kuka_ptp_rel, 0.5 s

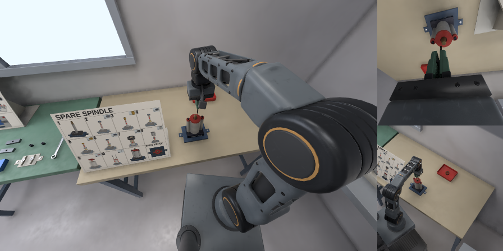R joints -25 2 103 0 75 10, 406 164 249, 0 0 -100, -27 96 0, 4. Torso joints 465. Base. Head 5 54. Camera 12 173 633, 58 5 -81, 9 -100 0

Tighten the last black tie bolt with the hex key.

PTP_REL {A1 -4.53, A2 2.13, A3 -2.35, A4 -0.16, A5 0.28, A6 -43.95}
GRIP(0.3)
